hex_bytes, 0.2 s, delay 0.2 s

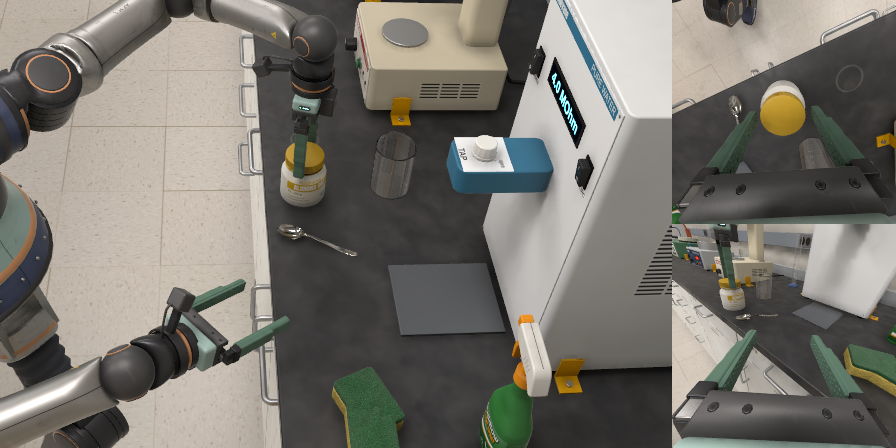R -22 1009 792, 67 24 70, 72 0 -69, 80. L 36 1007 1117, 0 100 0, 21 0 98, 80. Camera 1099, 6 72 69, 100 -9 0

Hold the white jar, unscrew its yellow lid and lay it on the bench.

800800800800800800000800800800800800800800
